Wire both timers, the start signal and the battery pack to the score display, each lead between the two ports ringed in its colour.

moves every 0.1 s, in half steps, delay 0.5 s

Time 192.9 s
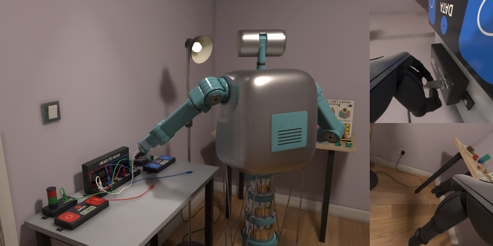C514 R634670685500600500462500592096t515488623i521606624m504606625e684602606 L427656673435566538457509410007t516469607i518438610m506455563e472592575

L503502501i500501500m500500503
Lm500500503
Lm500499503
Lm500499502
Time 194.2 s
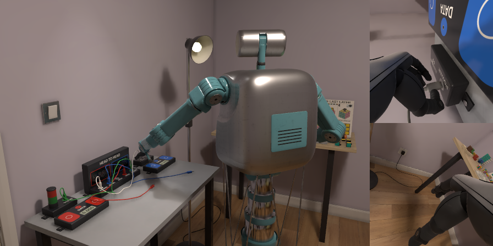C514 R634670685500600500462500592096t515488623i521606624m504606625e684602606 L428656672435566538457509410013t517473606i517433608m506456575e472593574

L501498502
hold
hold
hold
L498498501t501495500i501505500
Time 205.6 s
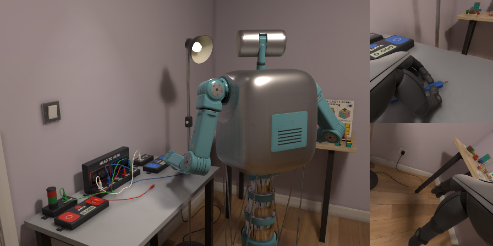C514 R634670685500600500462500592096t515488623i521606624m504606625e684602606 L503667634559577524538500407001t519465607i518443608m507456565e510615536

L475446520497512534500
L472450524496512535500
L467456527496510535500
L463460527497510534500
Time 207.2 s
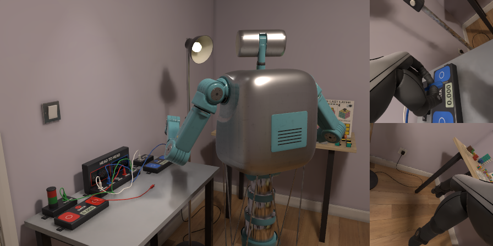C514 R634670685500600500462500592096t515488623i521606624m504606625e684602606 L473636653473596509500509400001t519465607i518443609m507455563e488609556

L463536524497512537500
L472544519497512534500
L483544510497510534500
L491538505496510533500
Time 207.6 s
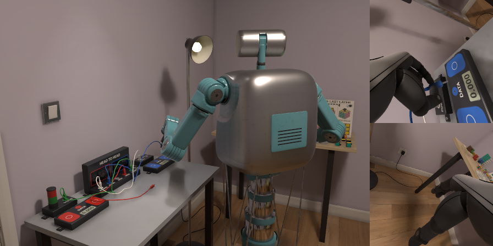C514 R634670685500600500462500592096t515488623i521606624m504606625e684602606 L461638660450586510490505401001t519465607i518443609m507455563e485606561

L498528501498506520500
L500518500500502507500
L500508500
hold
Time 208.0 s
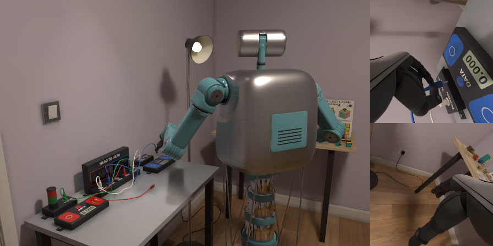C514 R634670685500600500462500592096t515488623i521606624m504606625e684602606 L454645665429570512481498402001t519465607i518443609m507455563e487607564

Li506524480
hold
L500500500
L502506499497500499500
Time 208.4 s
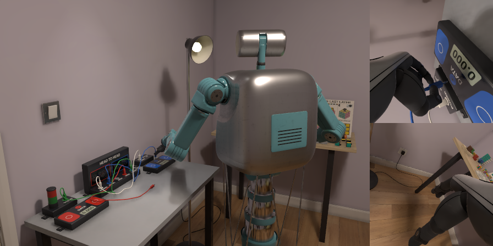C514 R634670685500600500462500592096t515488623i521606624m504606625e684602606 L453650665423563514479495402001t519465607i518443609m507455563e489609564

L502512499
L502512499
L502512499499500498500
L500512500
L500510500
L500506500
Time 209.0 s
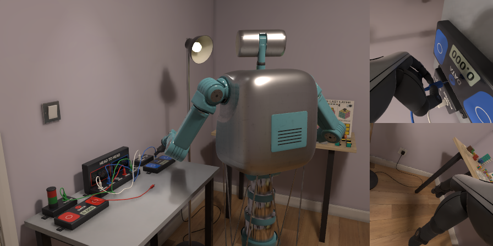C514 R634670685500600500462500592096t515488623i521606624m504606625e684602606 L454650665424563513479494402001t519465607i518443608m507455563e489609564

hold
hold
hold
hold
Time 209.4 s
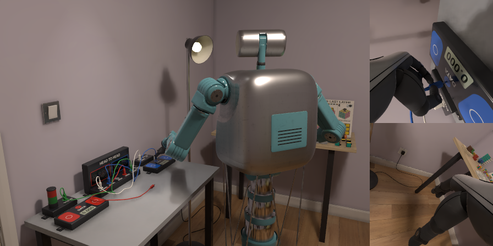C514 R634670685500600500462500592096t515488623i521606624m504606625e684602606 L454653665424564513479494402001t519465607i518443608m507455563e490609565

hold
L500504500504500500500
L501506497511500498500
L501508497517500497500
L499508498519500496500
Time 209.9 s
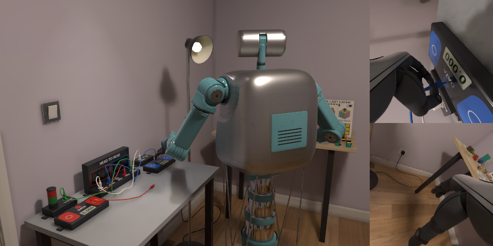C514 R634670685500600500462500592096t515488623i521606624m504606625e684602606 L454653665424564513479494402001t519465607i518443608m507455563e490609565

L499510498519500496500
L499512498519500496500
L500514496514500496500
L500516496508500498500
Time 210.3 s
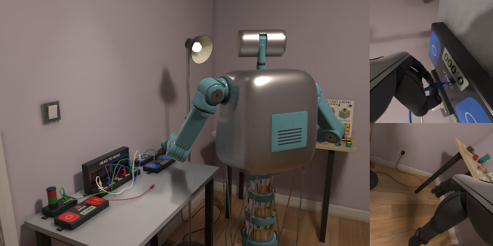C514 R634670685500600500462500592096t515488623i521606624m504606625e684602606 L454654665425564517479501402001t518465607i519443608m507455563e492610563

L499518498503500498500
L499518498
L499516498
L499518498
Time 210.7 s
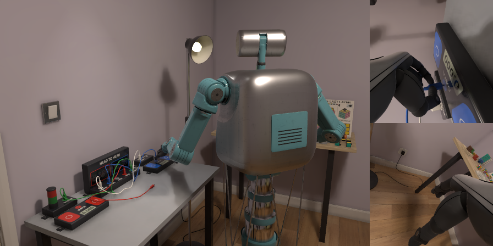C514 R634670685500600500462500592096t515488623i521606624m504606625e684602606 L454655665427563526479515403001t516465606i519443609m507455563e495612560

L499520498
L497520499
L496524498
L496526498
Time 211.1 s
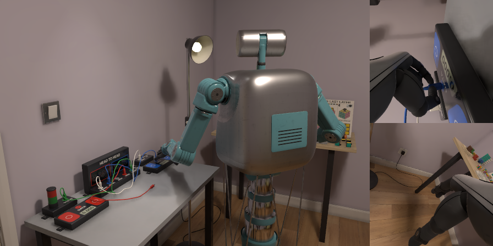C514 R634670685500600500462500592096t515488623i521606624m504606625e684602606 L454656665427563527478517404001t516465606i518443609m507455563e496613560

hold
hold
hold
L497514502483500503500t507480487i505522484
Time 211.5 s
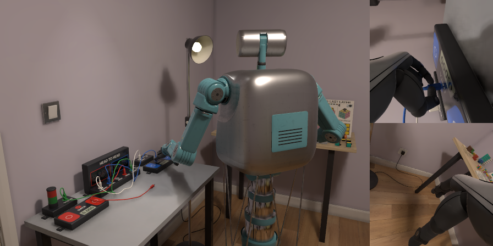C514 R635670685500600500462500592096t515488623i521606624m504606625e684602606 L454656665427562528478518404001t514465606i518443609m507455563e497613560

L498506504468500505500t506483490i504519487m500500499
L498502504466500506500t506487493i503515490
L498498501473500505500t505489494i503513492
L498498501t504490494i502512493
L498498501494500501500t502491495i502511494
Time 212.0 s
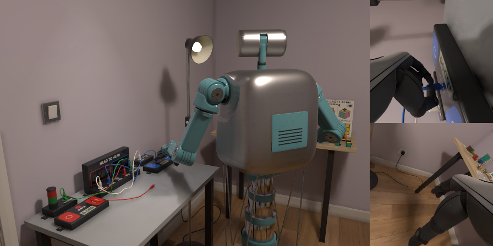C514 R635670685500600500462500592096t515488623i521606624m504606625e684602606 L454657665427563527478516404001t513464605i518442609m507455563e496612561

Lt501491495i502510494
Lt501492495i502509494m500500501
Li502509495
Lt500493496i502508495
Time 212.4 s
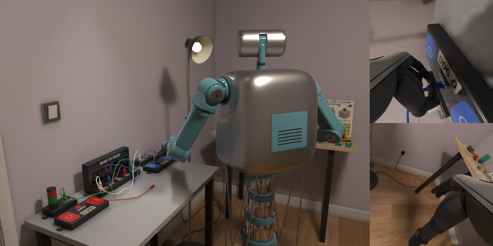C514 R634670685500600500462500592096t515488623i521606624m504606625e684602606 L454656665425564514478495403001t516465606i518443609m507455562e491609565

Lt500496498i501504498
L500498500t499500500i499500500m500500499
Lt499501500i499499500
Lt500502500i500498500
Lt500503500i500497500
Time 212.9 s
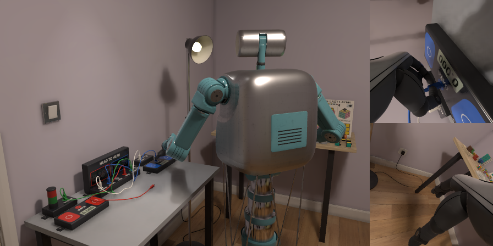C514 R634670685500600500462500592096t515488623i521606624m504606625e684602606 L454656665424564513478494403001t517466606i519443609m507455563e490609565

Lt500504501i500497500
Lt500504500i499494499m500501505
Lt500501500m500502507
Li499497499m500502508
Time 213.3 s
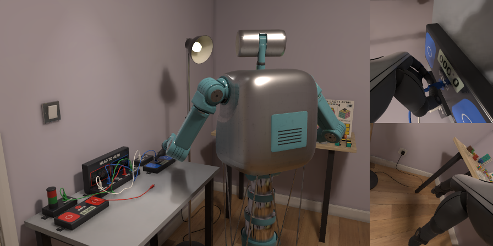C514 R634670685500600500462500592096t515488623i521606624m504606625e684602606 L454656665424564513478494403003t517467606i518442609m507455562e490609565

Lt501499500m499500506
Lm499499505
hold
hold
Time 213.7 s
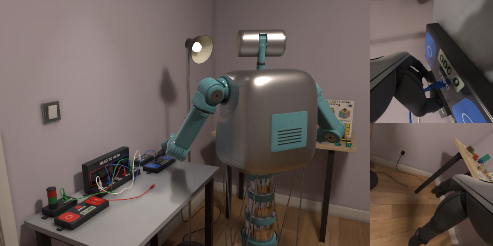C514 R634670685500600500462500592096t515488623i521606624m504606625e684602606 L454656665424564513478494403010t517471607i518436608m507456566e490609565

L504496500t500501500m500500501
L511490496502498499500
L520480486507492489500
L526472477513484478500m500500501
